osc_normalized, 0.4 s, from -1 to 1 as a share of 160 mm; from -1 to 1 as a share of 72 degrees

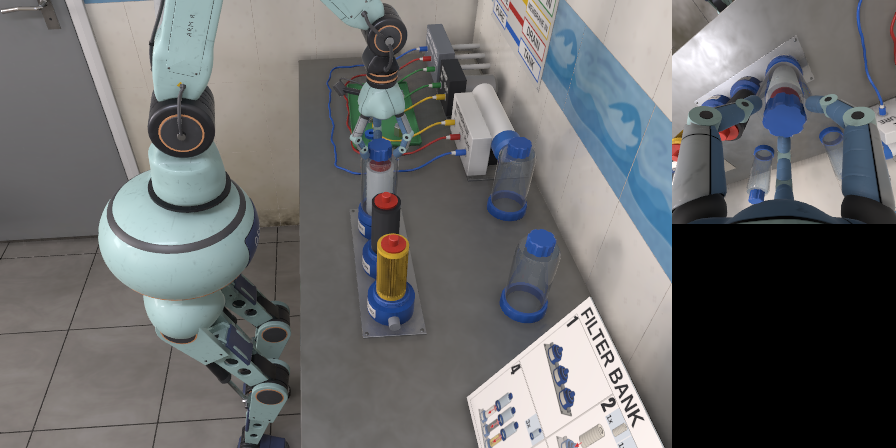R 355 45 234, 0 0 -100, 85 52 0, 57, tips 0 -37 146, 31 18 146, -32 19 147. Base. Camera 248 -941 931, 1 74 -68, 100 -4 -3

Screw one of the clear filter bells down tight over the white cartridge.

[0.000, 0.000, 0.000, 0.001, 0.000, 0.253, 0.20, 0.000, 0.000, 0.000, 0.000, 0.000, 0.000, 0.000, 0.000, 0.000, 0.000, 0.000, 0.000]
